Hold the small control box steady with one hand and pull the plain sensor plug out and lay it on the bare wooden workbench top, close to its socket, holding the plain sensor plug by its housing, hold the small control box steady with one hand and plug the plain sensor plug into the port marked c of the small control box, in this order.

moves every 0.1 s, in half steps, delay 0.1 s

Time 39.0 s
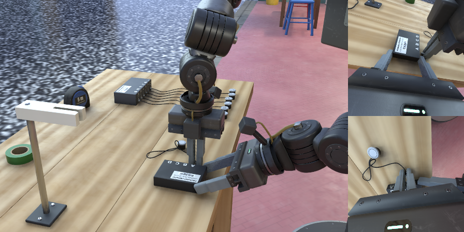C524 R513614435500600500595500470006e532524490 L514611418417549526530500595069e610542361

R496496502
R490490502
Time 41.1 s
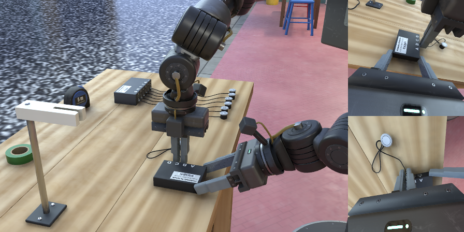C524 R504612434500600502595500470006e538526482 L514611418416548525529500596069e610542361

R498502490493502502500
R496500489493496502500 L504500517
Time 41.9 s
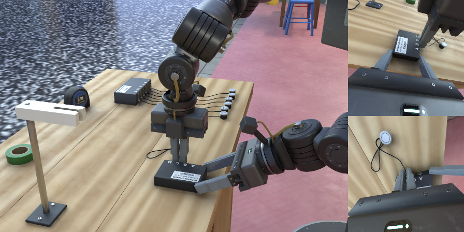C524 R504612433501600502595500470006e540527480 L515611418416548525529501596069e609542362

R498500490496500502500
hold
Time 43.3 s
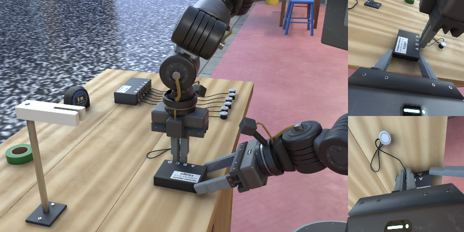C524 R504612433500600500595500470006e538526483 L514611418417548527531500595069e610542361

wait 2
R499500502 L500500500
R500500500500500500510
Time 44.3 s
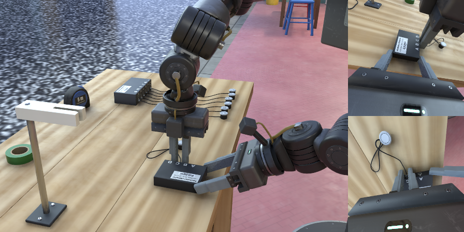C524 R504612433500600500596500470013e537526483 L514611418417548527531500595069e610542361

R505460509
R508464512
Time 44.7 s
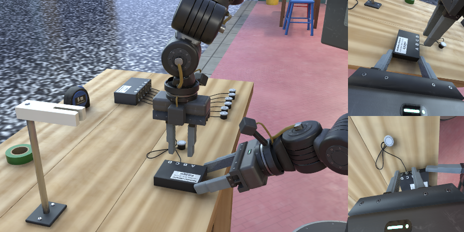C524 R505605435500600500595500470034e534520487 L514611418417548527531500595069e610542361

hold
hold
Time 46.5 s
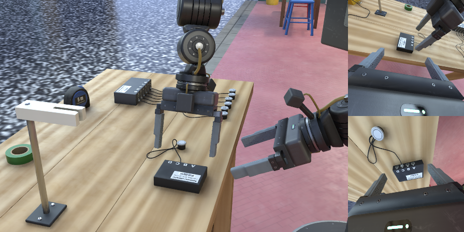C524 R506603431489594466595500469110e519521512 L532595412417548527531500595110e624529350

R499500492483500504500
R499500492483500504500
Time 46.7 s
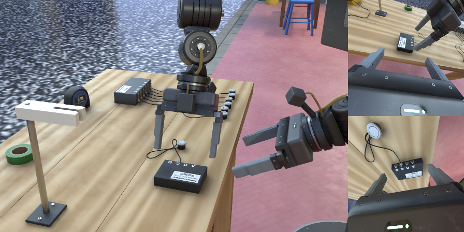C524 R506603430487592462595500469110e518522515 L532595412417548527531500595110e625529349

R499502492482500506500
R502502488482500506500
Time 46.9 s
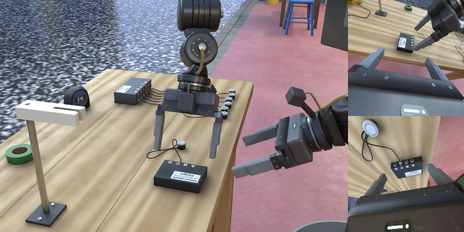C524 R506603429486589457595500469110e517523518 L532595412417548527531500595110e625529349

R500502487483500504500
R499506486485500506500
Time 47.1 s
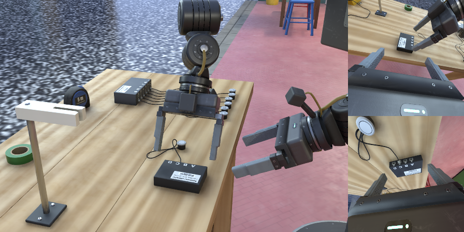C524 R506604428483585450595500469110e516525521 L532595412417548527531500595110e625529349

R494518482489500504500
R494528476493500502500
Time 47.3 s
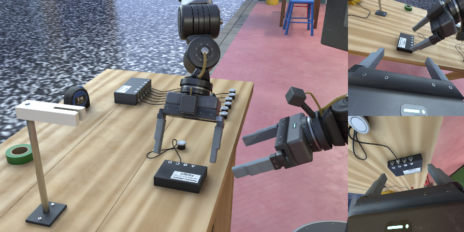C524 R506605426482582446595500469110e516528522 L532595412417548527531500595110e625529349

R493534474
R495530478
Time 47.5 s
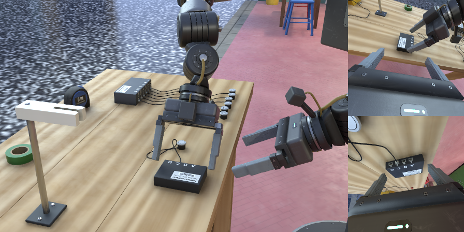C524 R505608423482581445595500469110e516531521 L532595412417548527531500595110e625529349

R497518487
hold
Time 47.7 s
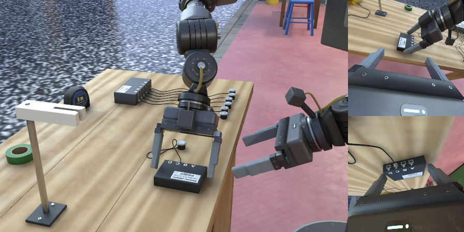C524 R505611421482581445595500469110e517533519 L532595412417548527531500595110e625529349

hold
R502500501499500502460
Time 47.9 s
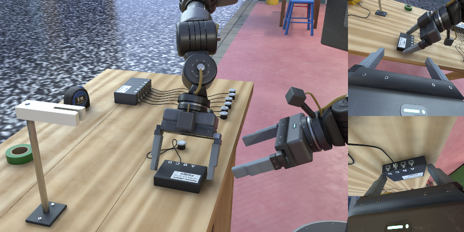C524 R504611421482581445595500469110e517534518 L532595412417548527531500595110e625529349

R500500500500500500460
R500500500500500500460
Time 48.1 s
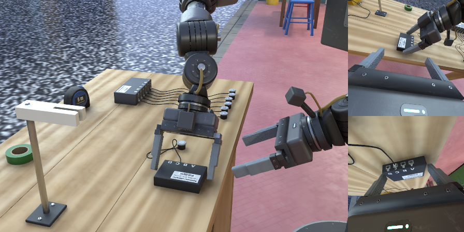C524 R504611421481581444595500469109e517534519 L532595412417548527531500595110e625529349

R500500500500500500460
R500500500500500500490
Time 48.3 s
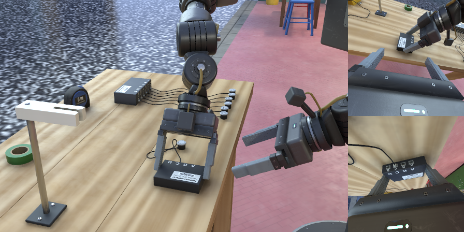C524 R504611421481581444595500469094e517534519 L532595412417548527531500595110e625529349

R500500500500500500490
R500500500500500500490
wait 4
R497478503
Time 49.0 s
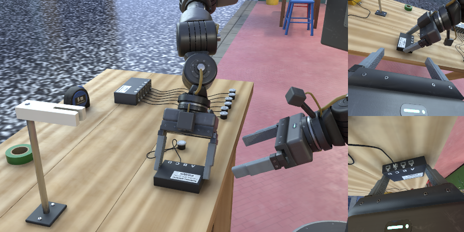C524 R504611421481581445595500469094e517534518 L532595412417548527531500595110e625529349

R492460506500504500500e495472509
R477462518500516500500e493470515
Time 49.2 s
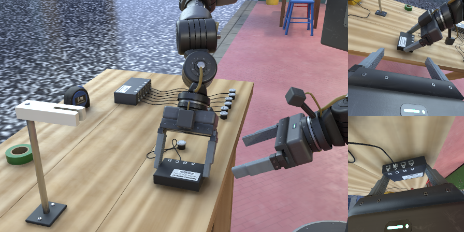C524 R504609421481581445595500468094e517533519 L532595412417548527531500595110e625529349

R463480529500528500500e493484518
R453494537500534500500e493498520
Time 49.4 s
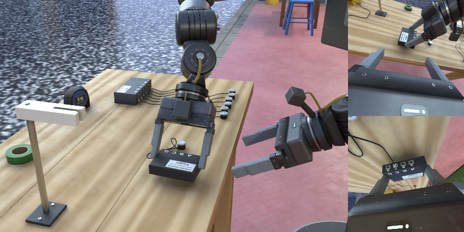C524 R501605424478581446592500462094e516530520 L532595412417548527531500595110e625529349

R448496537500536500500e496500515
R449502538500536500500e497498510
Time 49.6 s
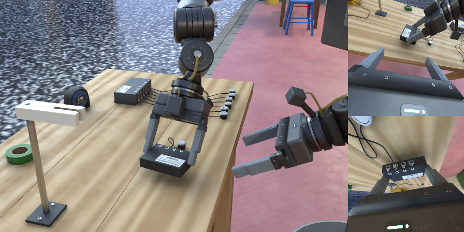C524 R498605426473581448588500453094e516530522 L532595412417548527531500595110e625529349

R452500538499536502500
R452498538499536502500
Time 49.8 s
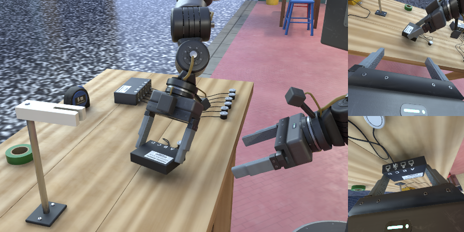C524 R491605432465581453580500440094e515530523 L532595412417548527531500595110e625529349

R449498538500536500500
R448498540500536500500
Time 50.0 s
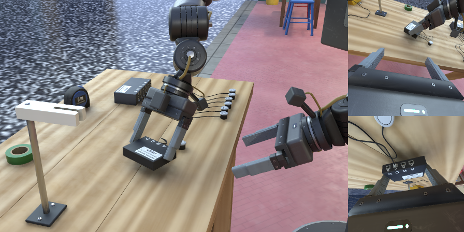C524 R488605434460581456574500432094e515530524 L532595412417548527531500595110e625529349

R451500540500536500500
R451500540502536501500
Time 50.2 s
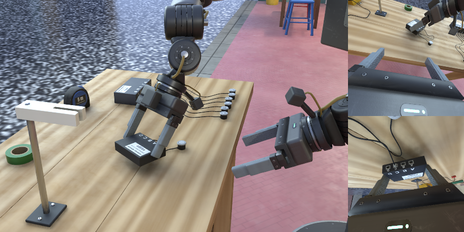C524 R481605440454581463562500421094e515530525 L532595412417548527531500595110e625529349

R452500538502536501500e503494487
R452498535500536500500
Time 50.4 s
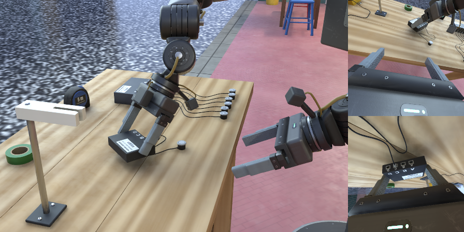C524 R476605444450581470551500414094e515531524 L532595412417548527531500595110e625529349

R451498537500536500500
R452500538500534500500
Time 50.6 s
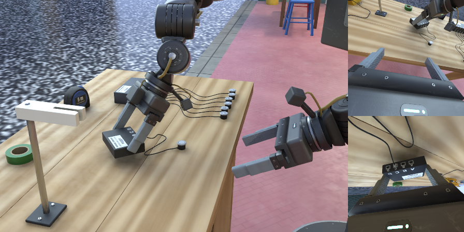C524 R471605448446581477539500408094e516530523 L532595412417548527531500595110e625529349

R452500538500534500500
R449498538500536500500
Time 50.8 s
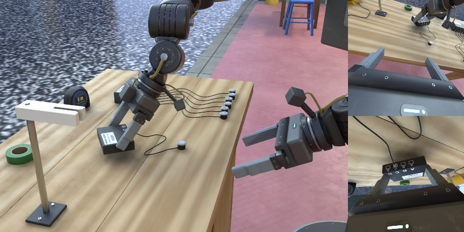C524 R466605452444581483528500404094e516531522 L532595412417548527531500595110e625529349

R449498538502536501500
R451498537502536501500
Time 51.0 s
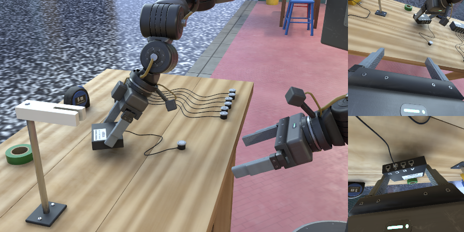C524 R460605456442581491515500401094e517531520 L532595412417548527531500595110e625529349

R452500538500536500500
R452502538500536500500
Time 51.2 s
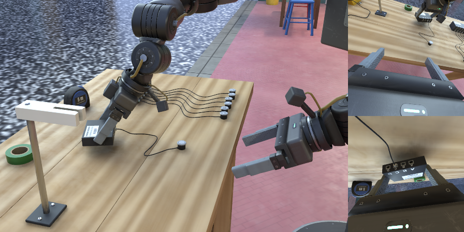C524 R455605460442581499502500400094e518532516 L532595412417548527531500595110e625529349

R452508538502536501500
R455516535502532501500
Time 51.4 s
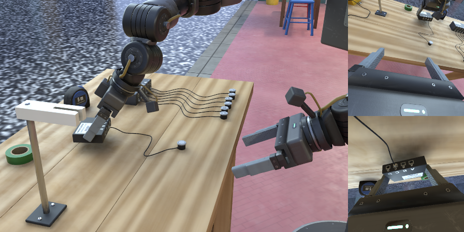C524 R450605464442581506490500401094e519533512 L532595412417548527531500595110e625529349

R461520527500526503500
R476522516499518502500
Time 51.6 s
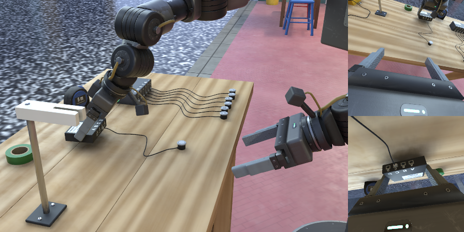C524 R446608468443581513478500402094e523535506 L532595412417548527531500595110e625529349

R491522508
R497514503502502501500
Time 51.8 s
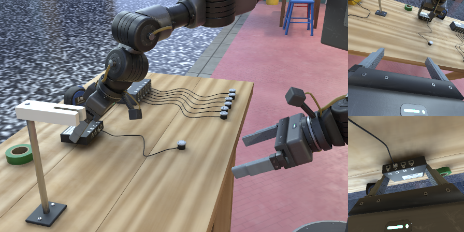C524 R444610469444581516473500404094e527537499 L532595412417548527531500595110e625529349

hold
hold
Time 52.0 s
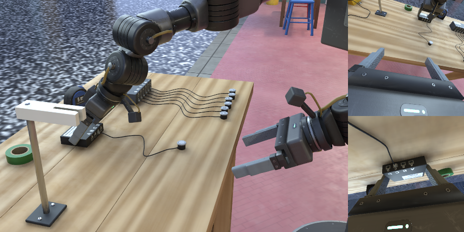C524 R444611469444581516473500404094e529539496 L532595412417548527531500595110e625529349

R500500500
hold
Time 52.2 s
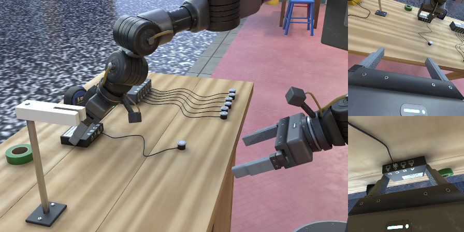C524 R444611469444581516473500404094e529539495 L532595412417548527531500595110e625529349

hold
R500502500500500500516
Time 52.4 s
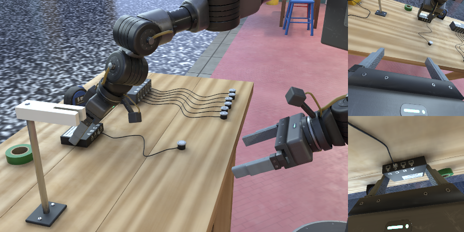C524 R444611469444581516473500404094e529539496 L532595412417548527531500595110e625529349

hold
hold
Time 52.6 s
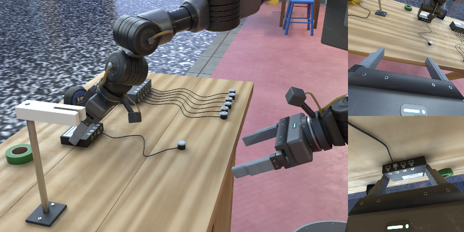C524 R444611469444581516473500404094e529539495 L532595412417548527531500595110e625529349

hold
hold
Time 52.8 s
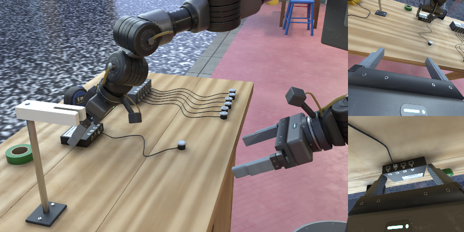C524 R444611469444581516473500404110e529539495 L532595412417548527531500595110e625529349

hold
R504490498
R514478496
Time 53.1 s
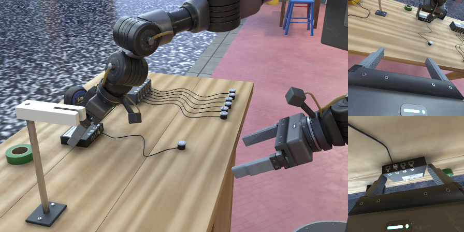C524 R444611469444581516473500404110e529539495 L532595412417548527531500595110e625529349

R522458495
R527436496
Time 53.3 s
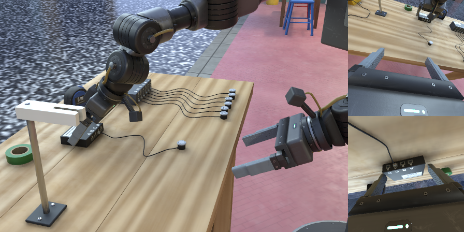C524 R444610469443581516473500404110e527537498 L532595412417548527531500595110e625529349

R528422495
R525418495
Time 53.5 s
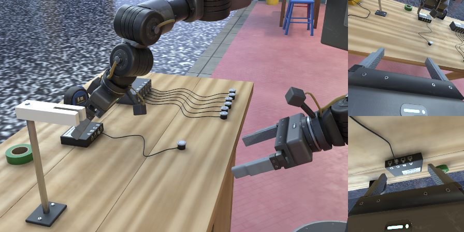C524 R447606468443581516473500404110e524533503 L532595412417548527531500595110e625529349

R519430495
R514446496
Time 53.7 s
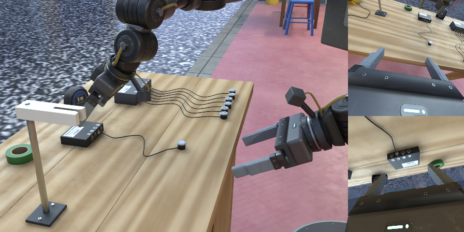C524 R450595467443581516473500404110e522528506 L532595412417548527531500595110e625529349

R510468498
hold
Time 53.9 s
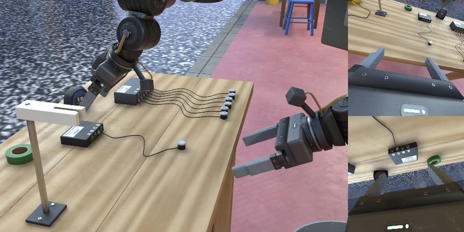C524 R451591467443581516473500404110e521524507 L532595412417548527531500595110e625529349

hold
R500500500
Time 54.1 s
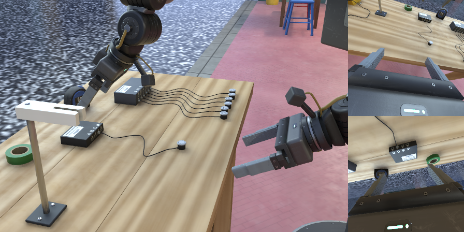C524 R452588467443581516473500404110e521523507 L532595412417548527531500595110e625529349

hold
hold
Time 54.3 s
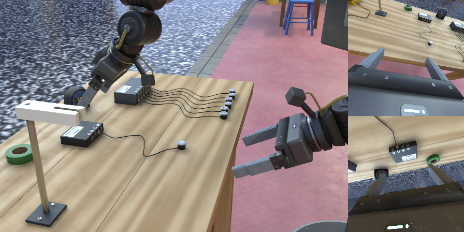C524 R452588467444581516473500404110e521523507 L532595412417548527531500595110e625529349

hold
hold
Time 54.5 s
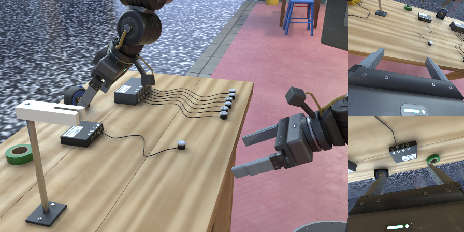C524 R452588467444581516473500404110e521523507 L532595412417548527531500595110e625529349

hold
hold
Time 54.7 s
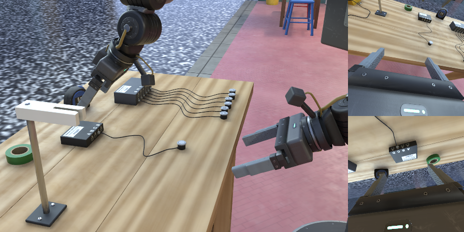C524 R452588467444581516473500404110e521523507 L532595412417548527531500595110e625529349

hold
hold
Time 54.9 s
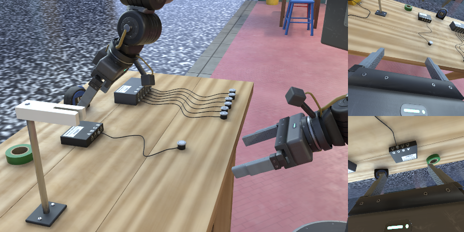C524 R452588467444581516473500404110e521523507 L532595412417548527531500595110e625529349

done
